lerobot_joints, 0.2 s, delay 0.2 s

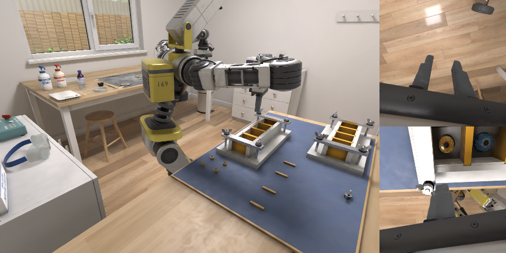R joints 109 65 -102 131 -81 88 118, 330 -231 113, 0 0 -100, -80 -60 0, 0. L joints 115 81 -91 119 -75 109 -50, 330 350 200, 0 0 -100, -100 2 0, 32. Torso joints 370. Base. Camera -309 -953 452, 35 83 -42, 92 -39 1
{"right_j1.pos": 109.0, "right_j2.pos": 64.6, "right_j3.pos": -102.4, "right_j4.pos": 130.5, "right_j5.pos": -81.0, "right_j6.pos": 88.4, "right_j7.pos": 118.3, "right_grip.pos": 0, "left_j1.pos": 114.8, "left_j2.pos": 80.7, "left_j3.pos": -90.8, "left_j4.pos": 119.0, "left_j5.pos": -74.6, "left_j6.pos": 108.6, "left_j7.pos": -50.3, "left_grip.pos": 29, "t1.pos": 370.1, "forward.pos": 0.0, "left.pos": 0.0, "turn_left.pos": 0.0}

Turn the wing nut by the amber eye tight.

{"right_j1.pos": 107.3, "right_j2.pos": 55.6, "right_j3.pos": -101.2, "right_j4.pos": 126.3, "right_j5.pos": -80.3, "right_j6.pos": 86.8, "right_j7.pos": 122.8, "right_grip.pos": 0, "left_j1.pos": 114.8, "left_j2.pos": 80.7, "left_j3.pos": -90.8, "left_j4.pos": 119.0, "left_j5.pos": -74.6, "left_j6.pos": 108.6, "left_j7.pos": -50.3, "left_grip.pos": 29, "t1.pos": 370.1, "forward.pos": 0.0, "left.pos": 0.0, "turn_left.pos": 0.0}
